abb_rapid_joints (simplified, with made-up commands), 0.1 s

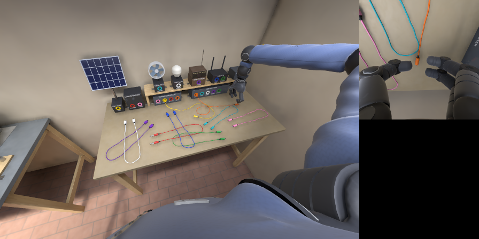R joints 103 64 -118 89 -75 -5 117, 756 -662 928, 6 -18 -98, 100 -3 6, 30, tips 0 -27 159, 15 25 160, -15 25 160. Torso joints 750. Base. Head -15 49. Camera 131 -30 1562, 63 -16 -76, -26 -97 -1
MoveAbsJ [102.8,64.0,-117.6,89.1,-75.3,-5.2,116.7], v10, fine, tool0;
g_MoveTo 29.5;
Set_thumb [0.0,-26.7,158.5];
Set_index [15.2,25.4,160.2];
Set_middle [-15.2,25.3,159.9];
Set_torso [749.7];
Set_base [0.0,0.0,0.0];
Set_head [-14.9,49.0];

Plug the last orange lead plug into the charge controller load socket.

MoveAbsJ [100.9,64.3,-118.0,87.0,-73.3,-6.0,116.6], v300, fine, tool0;
g_MoveTo 29.8;
Set_thumb [0.0,-27.0,159.1];
Set_index [15.2,25.1,160.0];
Set_middle [-15.2,25.0,159.8];
Set_base [-0.1,0.0,0.0];
